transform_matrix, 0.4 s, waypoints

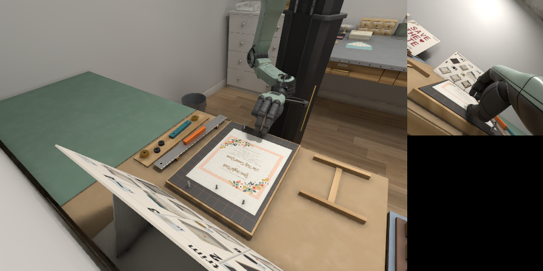R 350 326 58, 67 37 -64, 56 32 76, 21, tips 20 34 148, 31 74 150, 8 74 150, -13 49 79. Base. Camera 749 751 476, -31 -72 -62, -91 41 -4
matrix: -0.491 0.558 0.669 0.350 0.871 0.322 0.371 0.326 -0.008 0.765 -0.644 0.058; gripper: 0.021; thumb: 0.020 0.034 0.148; index: 0.031 0.074 0.150; middle: 0.008 0.074 0.150; ring: -0.013 0.049 0.079
base: 0.000 0.000 0.000

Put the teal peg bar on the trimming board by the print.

matrix: -0.492 0.645 0.584 0.342 0.870 0.368 0.327 0.322 -0.004 0.669 -0.743 0.078; gripper: 0.016; thumb: 0.020 0.039 0.148
